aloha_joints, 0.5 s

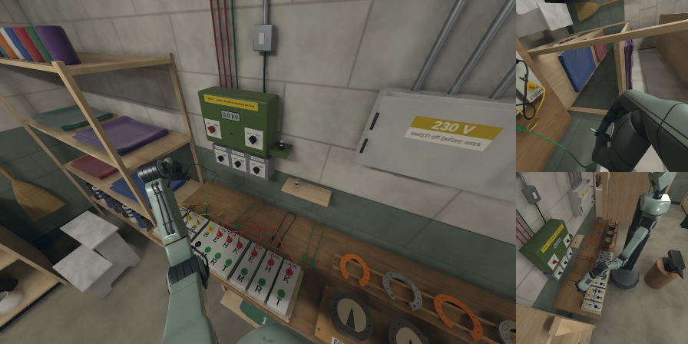R joints 32 43 88 -19 -78 -43, 675 -479 318, -12 -71 -69, 99 -17 0, 0, tips 22 40 129, 25 65 133, 8 54 76, -14 51 67. Torso joints 646. Base. Head -62 38. Camera 70 -76 839, 37 -70 -62, -88 -47 0
[0.552, 0.759, 1.541, -0.326, -1.360, -0.758, 0.00, 0.022, 0.040, 0.129, 0.025, 0.065, 0.133, 0.008, 0.054, 0.076, -0.014, 0.051, 0.067, 0.646, 0.000, 0.000, 0.000, -1.083, 0.664]

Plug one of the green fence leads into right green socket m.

[0.395, 0.798, 1.612, -0.627, -1.343, -0.845, 0.00, 0.027, 0.068, 0.111, 0.032, 0.036, 0.109, 0.008, 0.054, 0.077, -0.014, 0.051, 0.067, 0.646, 0.000, 0.000, 0.000, -1.082, 0.664]
